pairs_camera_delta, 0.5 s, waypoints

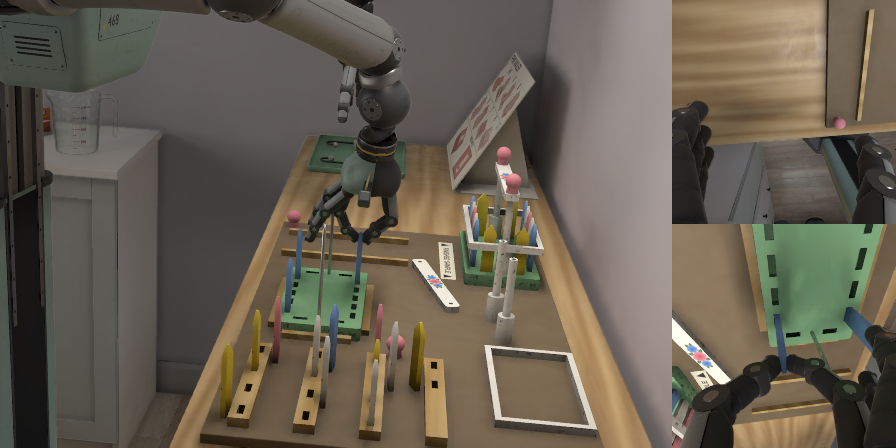R 39 15 1565, -13 83 55, -99 -16 0, 1, tips 0 -11 144, 23 77 145, 0 8 146, -23 77 145. L 31 -229 1938, -6 94 32, -24 30 -92, 126, tips 0 76 145, 23 -74 147, 0 -74 147, -23 -74 147. Base. Camera 631, 7 -95 -32

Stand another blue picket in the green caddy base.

R: position x=-1 y=+4 z=+1 grip=+2 thumb thumb_x=+0 thumb_y=-1 thumb_z=+0 index index_x=+0 index_y=+0 index_z=+0 middle middle_x=+0 middle_y=+1 middle_z=+0 ring ring_x=+0 ring_y=+0 ring_z=+0 | L: position x=+0 y=+0 z=+0 rotation rx=+0.1 ry=+0.0 rz=+0.0 | base forward=+0 left=+0 turn_left=+0.0
